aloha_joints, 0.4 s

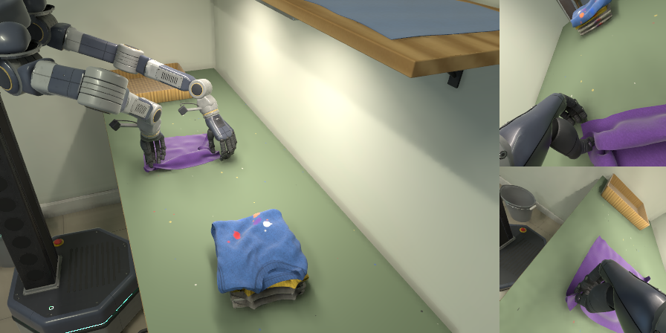R joints 45 91 -126 104 -81 33 141, 370 -139 806, -1 -21 -98, 5 98 -21, 0, tips 14 39 125, 23 50 126, 4 50 125, -13 47 122, -28 48 109. L joints -15 69 -73 23 84 -48 -33, 609 -134 798, -3 6 -100, -47 88 7, 36, tips 15 -21 124, 21 -72 125, 4 -72 126, -12 -73 121, -27 -75 109. Torso joints 567. Base. Camera 336 -1324 1563, 26 79 -56, 95 -30 1
[-0.261, 1.202, -1.281, 0.410, 1.468, -0.831, -0.570, 0.37, 0.015, -0.021, 0.124, 0.021, -0.072, 0.125, 0.004, -0.072, 0.126, -0.012, -0.073, 0.121, -0.027, -0.075, 0.109, 0.789, 1.583, -2.203, 1.823, -1.411, 0.581, 2.458, 0.00, 0.014, 0.039, 0.125, 0.023, 0.050, 0.126, 0.004, 0.050, 0.125, -0.013, 0.047, 0.122, -0.028, 0.048, 0.109, 0.567, 0.000, 0.000, 0.000]

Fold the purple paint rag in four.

[-0.255, 1.200, -1.297, 0.428, 1.438, -0.808, -0.498, 0.37, 0.015, -0.021, 0.125, 0.021, -0.072, 0.125, 0.004, -0.071, 0.125, -0.012, -0.073, 0.121, -0.027, -0.075, 0.109, 0.789, 1.583, -2.203, 1.823, -1.411, 0.581, 2.459, 0.00, 0.016, 0.059, 0.118, 0.020, 0.039, 0.122, 0.004, 0.045, 0.123, -0.013, 0.047, 0.122, -0.028, 0.049, 0.109, 0.567, 0.000, 0.000, 0.000]
